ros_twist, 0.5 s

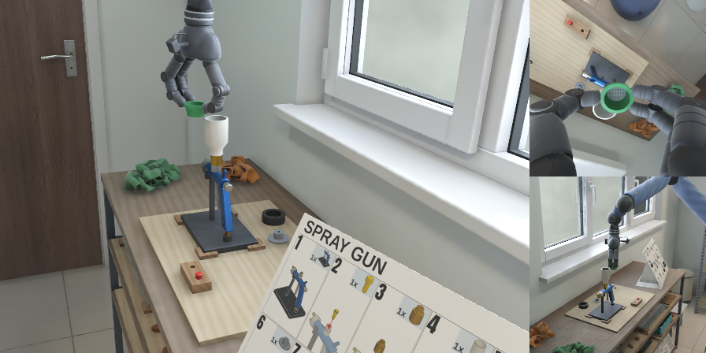R 710 -21 321, -2 8 -100, -28 96 8, 43, tips 0 -36 160, 15 29 159, -15 30 159. Camera 152 -1059 603, 55 76 -35, 82 -58 3

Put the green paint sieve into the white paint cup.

twist: {linear: {x: 0.092, y: -0.011, z: 0.020}, angular: {x: 0.01, y: 0.00, z: 0.28}}
gripper: {position: 0.029}
thumb: {thumb_x: 0.000, thumb_y: 0.000, thumb_z: 0.000}
index: {index_x: 0.000, index_y: 0.000, index_z: 0.000}
middle: {middle_x: 0.000, middle_y: 0.000, middle_z: 0.000}
